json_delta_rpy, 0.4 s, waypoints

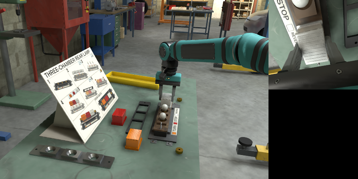R 256 -590 74, 0 0 -100, 92 -40 0, 45. Camera 604 386 546, -18 -90 -39, -98 18 3

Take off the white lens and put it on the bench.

{"arm": {"position": {"x": 1.1, "y": 0.1, "z": 5.5}, "rotation": {"roll": 0.1, "pitch": 0.1, "yaw": 0.0}, "grip": 0.32}}
